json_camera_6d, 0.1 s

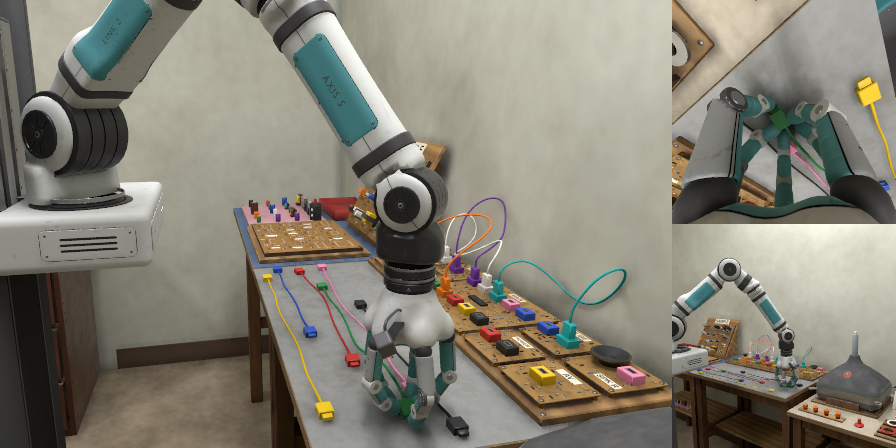R 85 218 662, 0 98 21, -25 -20 95, 35, tips 0 -31 146, 15 -1 142, 13 18 147, -13 18 147, -14 -1 142. Base. Camera 373, 0 -98 -22
{"arm": {"position": [0.085, 0.218, 0.662], "rotation": [-0.969, 0.053, -0.241, -0.247, -0.202, 0.948], "gripper": 0.035, "thumb": [0.000, -0.031, 0.146], "index": [0.015, -0.001, 0.142], "middle": [0.013, 0.018, 0.147], "ring": [-0.013, 0.018, 0.147], "little": [-0.014, -0.001, 0.142]}, "base": [0.000, 0.000, 0.000]}

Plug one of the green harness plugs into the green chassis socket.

{"arm": {"position": [0.086, 0.218, 0.662], "rotation": [-0.969, 0.054, -0.241, -0.246, -0.202, 0.948], "gripper": 0.035, "thumb": [0.000, -0.030, 0.147], "index": [-0.004, -0.001, 0.131], "middle": [0.013, 0.018, 0.147], "ring": [-0.013, 0.018, 0.147], "little": [0.004, -0.001, 0.130]}, "base": [0.000, 0.000, 0.000]}
